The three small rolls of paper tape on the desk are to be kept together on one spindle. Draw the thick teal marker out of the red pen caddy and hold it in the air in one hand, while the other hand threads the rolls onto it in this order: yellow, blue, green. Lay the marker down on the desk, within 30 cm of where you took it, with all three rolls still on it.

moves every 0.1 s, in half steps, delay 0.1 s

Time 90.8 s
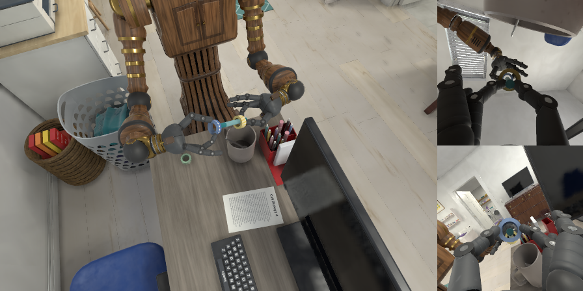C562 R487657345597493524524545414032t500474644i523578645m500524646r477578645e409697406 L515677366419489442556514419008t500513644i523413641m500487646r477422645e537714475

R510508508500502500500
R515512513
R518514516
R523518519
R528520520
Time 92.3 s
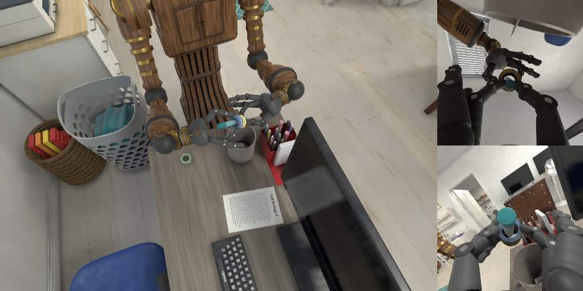C562 R504670358597493523523545414034t500473645i523578645m500525647r477578645e422706420 L515677366419489442556514419008t500513644i523413641m500487646r477422645e537714475

Rt500496500m500503500
Rt500489500i500512494m500510500r500512494
Rt500491500i500517491r500518489
Ri500518489r500517489
Ri500512491r500513490
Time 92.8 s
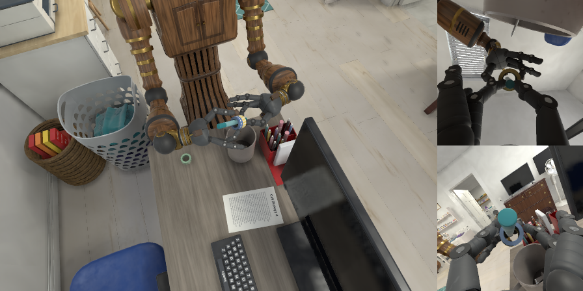C562 R504670358597493523523545414053t500464645i523591639m500535647r477590639e422706420 L515677366419489442556514419008t500513644i523413641m500487646r477422645e537714475

Ri500505496r500509493
R493496498r500506495
R485490491
R472478480i500504497
R460468471i500504497r500501499
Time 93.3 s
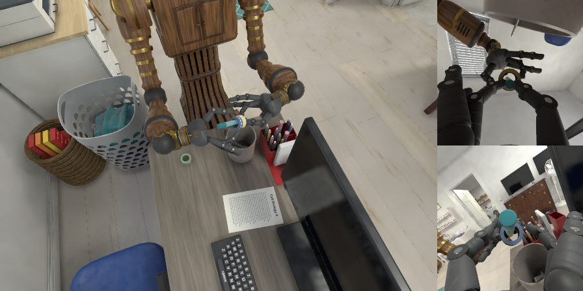C562 R502669357597493523523545414056t500462645i523597634m500536647r477601630e421706419 L515677366419489442556514419008t500513644i523413641m500487646r477422645e537714475

R450460463i500504496
R443456461i500503497
R440462467499500504500i500504497
R439476478494500510500
R440498492488500517500
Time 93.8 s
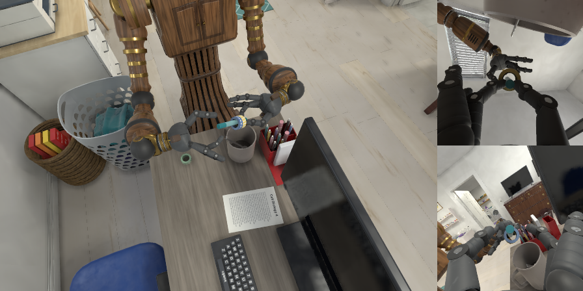C562 R488659347597495523523546414057t500462645i523599632m500536647r477602629e410699408 L515677366419489442556514419008t500513644i523413641m500487646r477422645e537714475

R444522506485500524500i500501499
R454542513482500529500
R463556515481500531500
R468562514481502531500
R472566511481502533500
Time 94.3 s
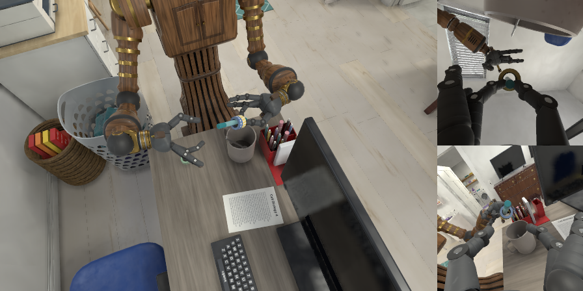C562 R474667348595521522513537408057t500462645i523603629m500536647r477602629e397696408 L515677366419489442556514419008t500513644i523413641m500487646r477422645e537714475

R470566512481502533500
R468564512481500533500
R466562513481500533500
R466562513480500534500
R466564513480502534500
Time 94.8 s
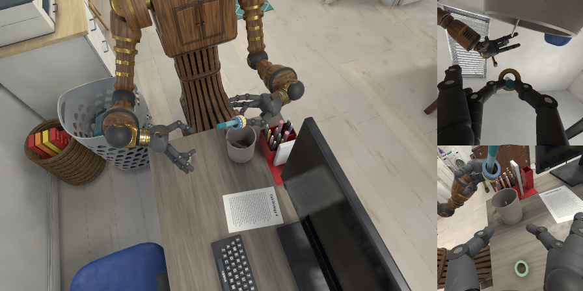C562 R466686351584552513502522402057t500462645i523603629m500536647r477602629e390698413 L515677366419489442556514419008t500513644i523413641m500487646r477422645e537714475

R466566513481502531500
R466566513483500531500
R468564512483500531500
R474562511486500526500
R480558509488500519500
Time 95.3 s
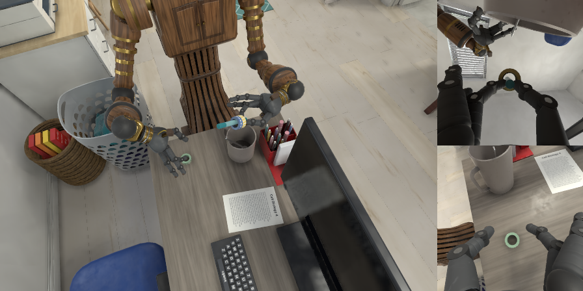C562 R456705354565576501498504400057t500462645i523603629m500536647r477602629e387703421 L515677366419489442556514419008t500513644i523413641m500487646r477422645e537714475

R487552505493500512500
R494544501
R500530500500500502500
R500516500
hold
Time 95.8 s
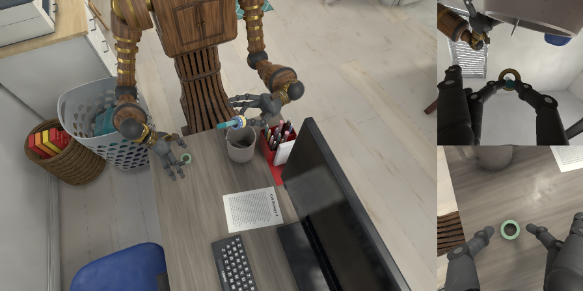C562 R453718355558582497498498400057t500462645i523603629m500536647r477602629e388707428 L515677366419489442556514419008t500513644i523413641m500487646r477422645e537714475

hold
hold
R500504502
R500510502
R500522502498502500500
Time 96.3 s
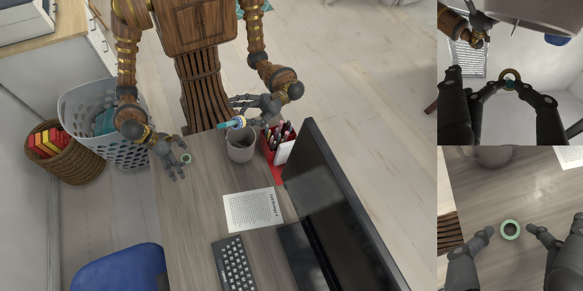C562 R453719355557582497497498400057t500462645i523603629m500536647r477602629e388707428 L515677366419489442556514419008t500513644i523413641m500487646r477422645e537714475

R500530502
R500530502
R500524500t500504500m500496500
R500516500t500512500m500488500
R500508500m500488500
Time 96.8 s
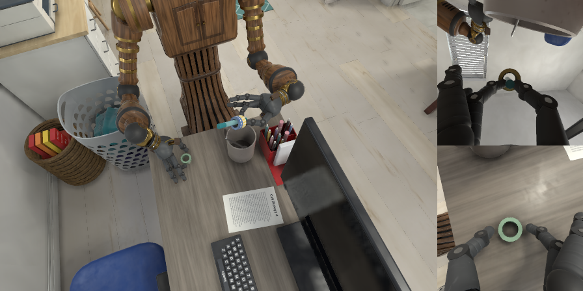C562 R453726355557582496497497400054t500463645i523603629m500535647r477602629e389709431 L515677366419489442556514419008t500513644i523413641m500487646r477422645e537714475

Rt500512500m500488500
R498502500t500503500m500496499
Rt500505499i500496503m500491497r500497503
Rt500509497i500494505m500484494r500494505
Rt500512496i500494505m500481493r500494505
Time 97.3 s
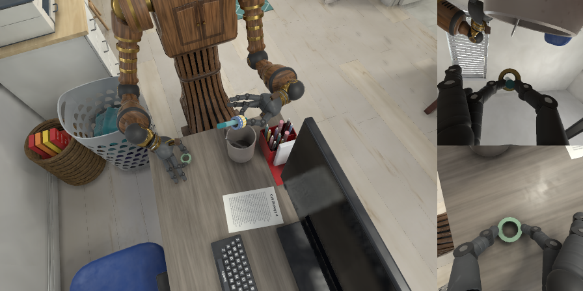C562 R453727355557582496497497400035t500472645i523600631m500525646r477601630e389709432 L515677366419489442556514419008t500513644i523413641m500487646r477422645e537714475

Ri500494505m500482494r500494505
R500500500t500513496i500494505m500481494r500494505
R500498500i500493505r500493505
R502490500i500493504r500493505
R506472499t500508498i500494504m500487497r500494504
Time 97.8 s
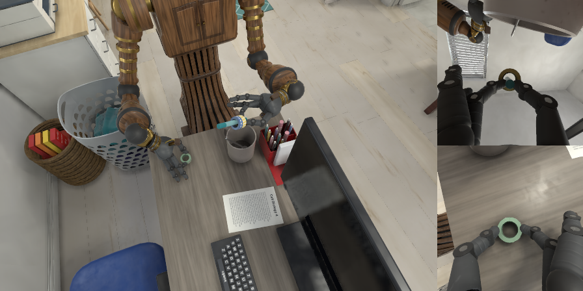C562 R453727355557582496497497400033t500473644i523591638m500524646r477592638e389709432 L515677366419489442556514419008t500513644i523413641m500487646r477422645e537714475

R513454495501500498500t500505499i500493504m500492498r500494504
R522436490504498493500i500494504r500496502
R528422487505494488500i500497502r500498501
R529418483510492481500i500498501
R526420481514490474500i500501499r500498501
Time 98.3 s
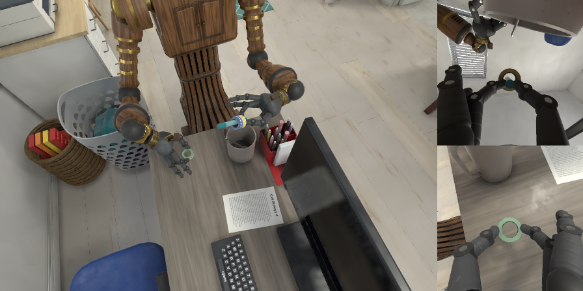C562 R458711353562578500499501400035t500472644i523584643m500525646r477585642e392706424 L515677366419489442556514419008t500513644i523413641m500487646r477422645e537714475

R523422478516490471500t500506499m500490498
R521422478515490469500t500505499i500499500m500491498
R524424482515490468500r500498501
R525426484515490468500i500497501
R527426483515490469500
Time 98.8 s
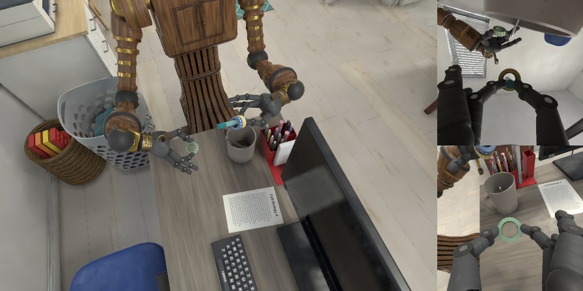C562 R465689348581557517511514402035t500472645i523582643m500525646r477583643e395698410 L515677366419489442556514419008t500513644i523413641m500487646r477422645e537714475

R526426481515490469500
R522424480515490469500
R518422481515490468500
R519424485515490468500
R524430488515490469500
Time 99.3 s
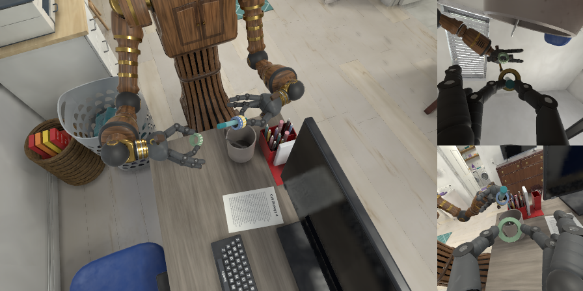C562 R472668343591528532526523406035t500472645i523580644m500525646r477582643e401690400 L515677366419489442556514419008t500513644i523413641m500487646r477422645e537714475

R535444493516490471500
R548458501514490474500
R549476506511492479500
R542490512507494486500
R530500513504496493500
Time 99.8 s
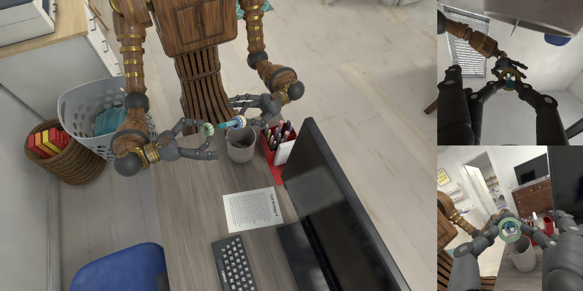C562 R482656343591502542540526412035t500472645i523581644m500525646r477582643e412686396 L515677366419489442556514419008t500513644i523413641m500487646r477422645e537714475

R519506512
R512508507
R505504505
hold
hold
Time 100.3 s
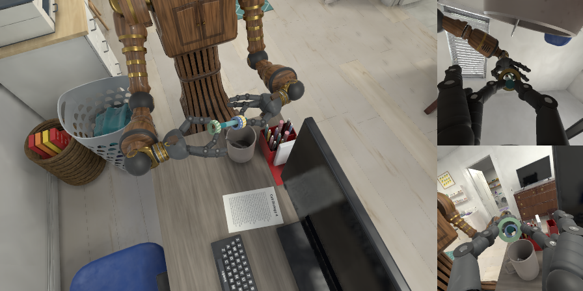C562 R487657345590499543542527413035t500472645i523581644m500525646r477582643e416688397 L515677366419489442556514419008t500513644i523413641m500487646r477422645e537714475

hold
R502500501500500498500
R505502503
R508506506
R511508510
R515510513
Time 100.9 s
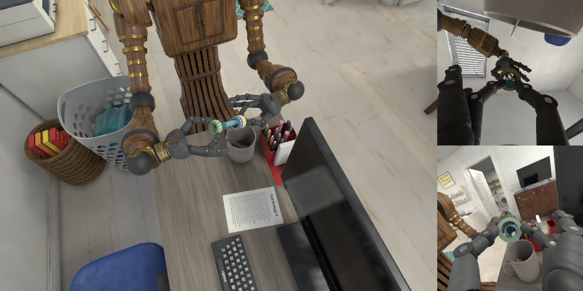C562 R488658346590499543542526413035t500472645i523581644m500525646r477582643e416689398 L515677366419489442556514419008t500513644i523413641m500487646r477422645e537714475

R520514516
R525520518
R531522523
R533526525
R533526527
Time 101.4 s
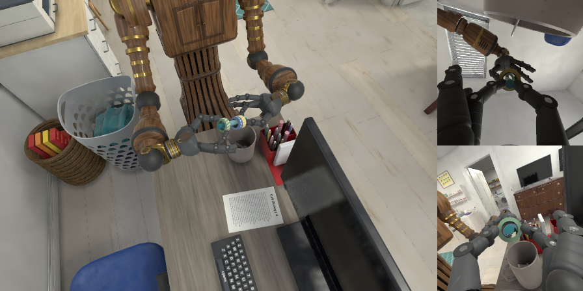C562 R495663351590499543542526413035t500472645i523581644m500525646r477582643e420693402 L515677366419489442556514419008t500513644i523413641m500487646r477422645e537714475

R531522523
R523516519t500504499m500493498
R513512511t500501500m500498500
R508506506t500499500m500501500
Rt500498500m500502500
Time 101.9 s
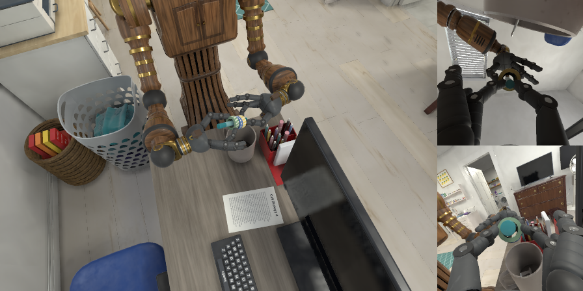C562 R501668355590499543542526413036t500472645i523581644m500525647r477582643e425697408 L515677366419489442556514419008t500513644i523413641m500487646r477422645e537714475

Rt500496500m500503500
Rt500495500m500504500
Rt500491500i500511494m500510500r500510494
Ri500514492r500513492
Ri500513492r500516489
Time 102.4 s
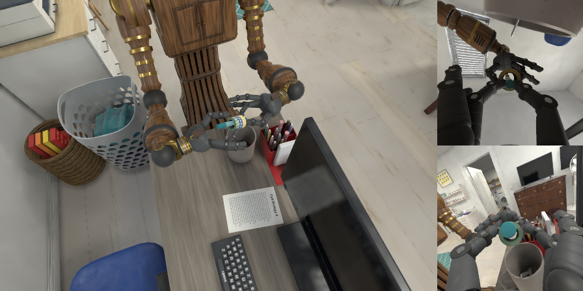C562 R501668356590499543542526413049t500465645i523586641m500532647r477587641e425698408 L515677366419489442556514419008t500513644i523413641m500487646r477422645e537714475

Ri500512491
Ri500509493r500508493
R495496497i500507494
R490492492i500504497
R478482485
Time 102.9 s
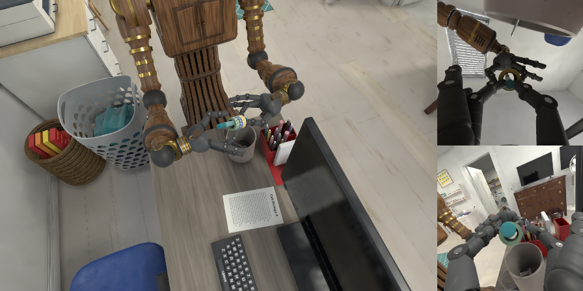C562 R500668355590499543542526413057t500462645i523601630m500537647r477601630e425697408 L515677366419489442556514419008t500513644i523413641m500487646r477422645e537714475

R465472476r500501499
R455466468 L501498504
R450460463 L504500509500502498500
R454462466 L513502526500502494500
R462468472 L521504544502504491500
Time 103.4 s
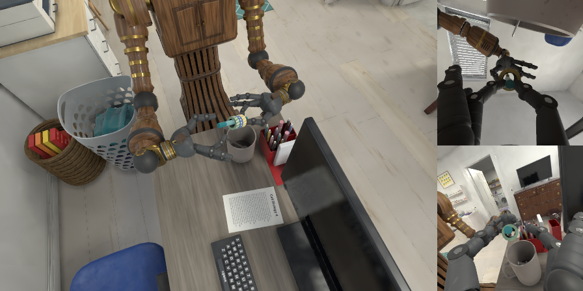C562 R490659347590499543542526413057t500462645i523602629m500537647r477602629e418691400 L516677367419490443556514418008t500513644i523413641m500487646r477422645e538714476

R475478482 L532510564503508489500
R485488491 L544518578505510486500
R495496497 L552530578506510484500
R500498500 L557540572506512482500
L560548566506512482500
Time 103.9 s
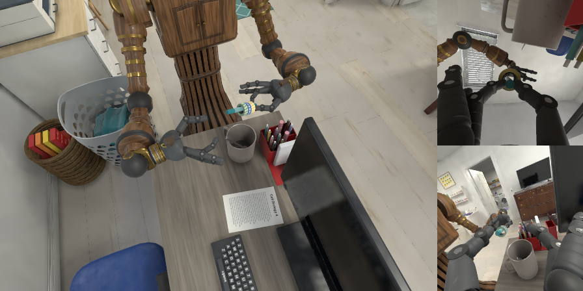C562 R485656343590499543542526413057t500462645i523602629m500537647r477602629e415687396 L527683386414504449551511415008t500513644i523413641m500487646r477422645e556714491

L560556557506510484500
L559566545507508486500
L558570533507506486500
L552572510508502482500
L545570491507498480500
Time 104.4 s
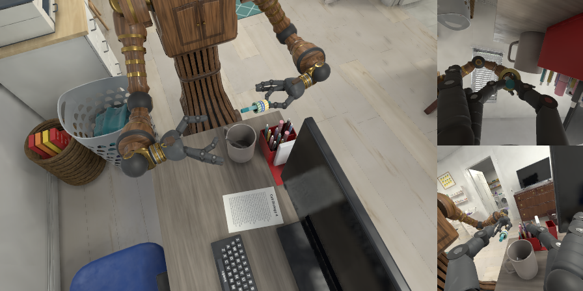C562 R485655343590499543542526413057t500462645i523602629m500537647r477602629e415687396 L543700399413520456546509412008t500513644i523413641m500487646r477422645e574706506

L530564480507498480500
L518558479508498482500
L507550488507498486500
L501542496504498491500
L500528500503500495500
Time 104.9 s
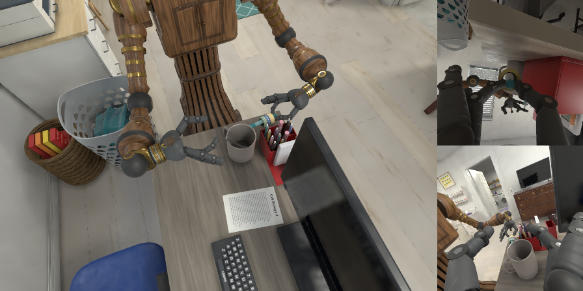C562 R485656343590499543542526413057t500462645i523602629m500537647r477602629e415687396 L549718394418537456549507413008t500513644i523413641m500487646r477422645e571707501

L500514502
L500504500501500498500
hold
hold
hold
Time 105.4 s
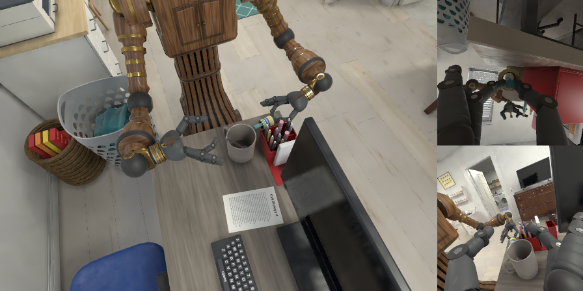C562 R485656343590499543542526413057t500462645i523602629m500537647r477602629e415687396 L549720394418539457549507413008t500513644i523413641m500487646r477422645e571708501

L500502500
L500506500501498498500
L498510500503498495500
L498514500503498495500
L500516500503498495500
L500518500
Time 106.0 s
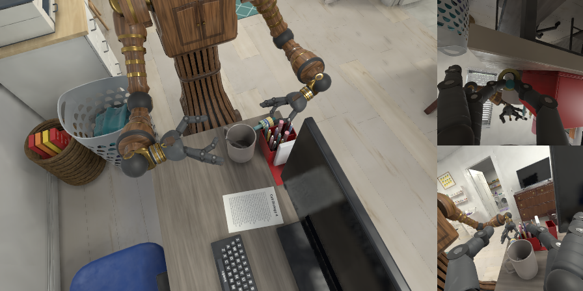C562 R485656343590499543542526413057t500462645i523602629m500537647r477602629e415687396 L549722394420541457550507414008t500513644i523413641m500487646r477422645e570708501

L500516502
L500512502500500498500
L500508500
Lt500484493m500529484
L500502500t500494498m500511496
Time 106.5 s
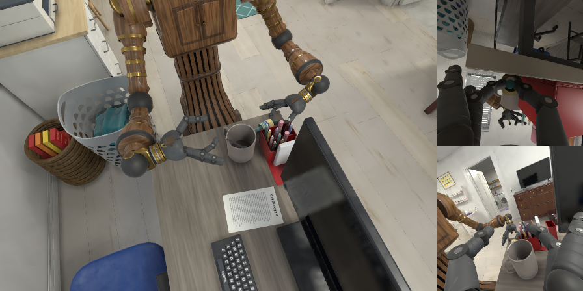C562 R485656343590499543542526413057t500462645i523602629m500537647r477602629e415687396 L549726394421543457551507414008t500513644i523413641m500487646r477422645e568709501

Lt500501500m500499500
Lt500502500m500498500
Lt500503500m500497500
Lt500504500m500497500
Lt500509500i500493495m500492500r500488494
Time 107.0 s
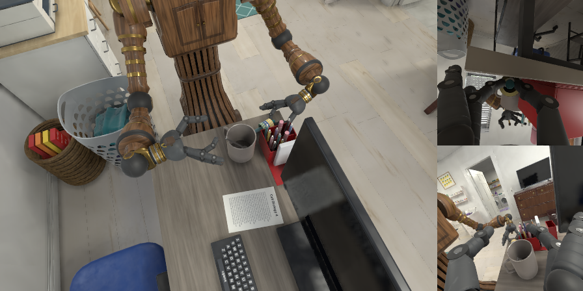C562 R485656343590499543542526413057t500462645i523602629m500537647r477602629e415687396 L549727394421543457551507414014t500516645i523413641m500484646r477422645e568709501

Li500492494m500494500r500483491
Li500492494r500482489
Li500491493r500488492
Li500492493m500499500
Li500494495r500496496
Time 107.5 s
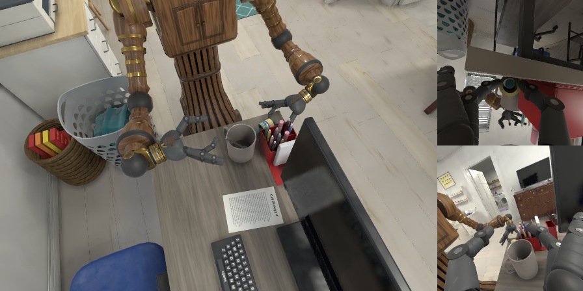C562 R485656343590499543542526413057t500462645i523602629m500537647r477602629e415687396 L549727394421543457551507414029t500524645i523404635m500478647r477405635e568709501

Lr500496497
Lr500494494
Lr500493494
Lr500496496
Lr500496496
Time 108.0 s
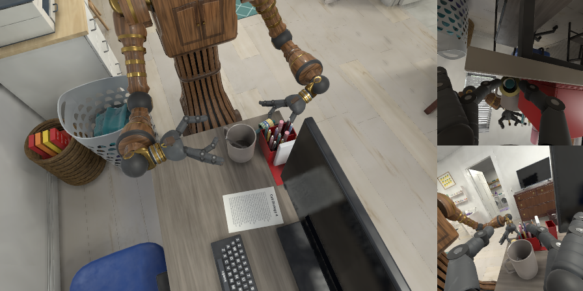C562 R485656343590499543542526413057t500462645i523602629m500537647r477602629e415687396 L549727394421543457551507414030t500525645i523398629m500477647r477400632e568709501

Lr500498498
hold
hold
L502496501
L505492505
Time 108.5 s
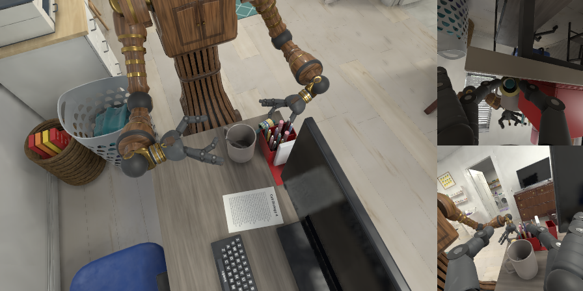C562 R485656343590499543542526413057t500462645i523602629m500537647r477602629e415687396 L549727394421543457551507414030t500525645i523398629m500477647r477397629e568709501

L515484509
L524472513t500504500m500495500
L533454519t500513500m500487500
L541438523t500515500m500486500
L545426524
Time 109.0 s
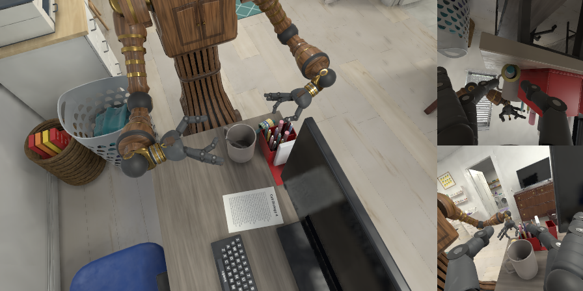C562 R485656343590499543542526413057t500462645i523602629m500537647r477602629e415687396 L555719398421544457551507414043t500531645i523398629m500470647r477397629e575705504

L547422523
L543428522t500503500
L536438520
L524458515m500499500
L515476509
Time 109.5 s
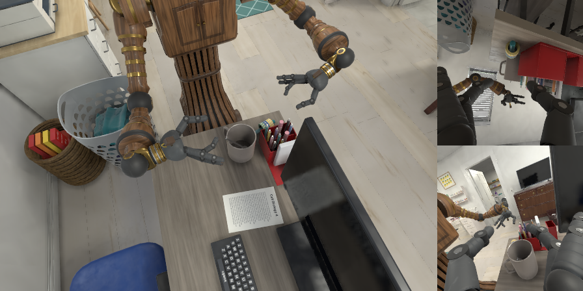C562 R485656343590499543542526413057t500462645i523602629m500537647r477602629e415687396 L566700404421544457551507414059t500539645i523398629m500463647r477397629e593690511

L505490503
hold
hold
hold
hold
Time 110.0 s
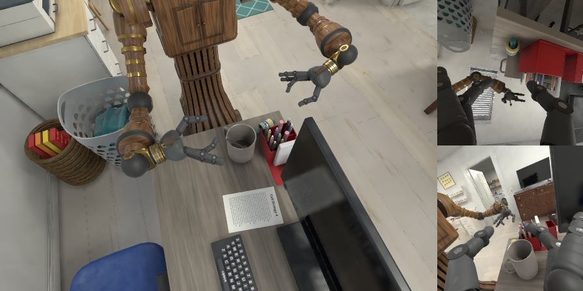C562 R485656343590499543542526413057t500462645i523602629m500537647r477602629e415687396 L567698404421543457551507414059t500539645i523398629m500462647r477397629e595686513

hold
hold
hold
hold
